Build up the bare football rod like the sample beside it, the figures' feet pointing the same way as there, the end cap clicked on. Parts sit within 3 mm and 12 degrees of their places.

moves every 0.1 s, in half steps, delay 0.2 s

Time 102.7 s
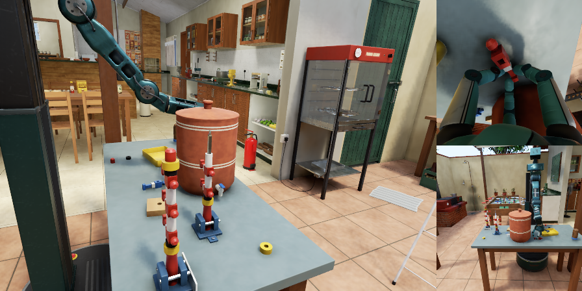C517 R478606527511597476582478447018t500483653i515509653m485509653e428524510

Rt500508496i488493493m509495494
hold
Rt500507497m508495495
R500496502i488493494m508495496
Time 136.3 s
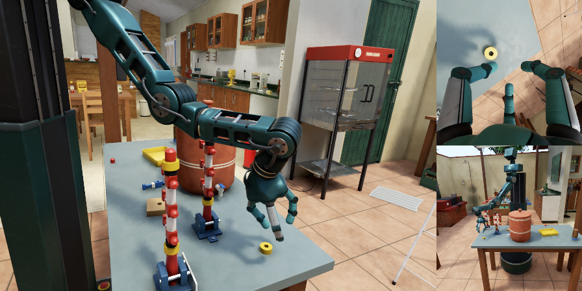C517 R535592388538592506567476430049t500467653i529517653m472516653e469522403

R481526518509520494500
R491512508504510497500
hold
hold
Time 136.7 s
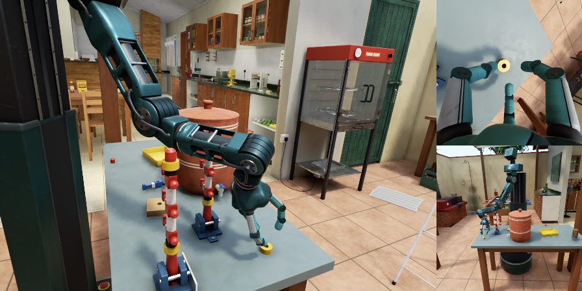C517 R531596392542591506557479421049t500467653i529517653m472516653e461529406

hold
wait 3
R509516502
R515532503502500500500
R519542502
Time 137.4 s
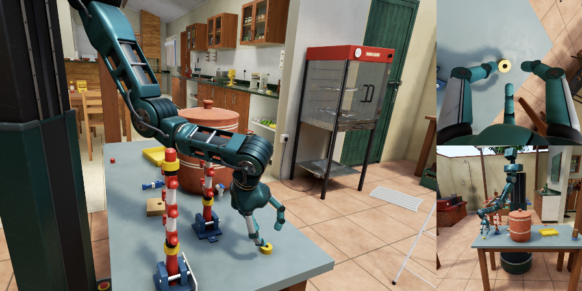C517 R532596392542591505557479421049t500467653i529517653m472516653e461528406

R521540502t500503500i497498500m503498500
R517532503t500505500i495497500m505497500
R511522502t500505500
Rt500505500i495497500m505497500
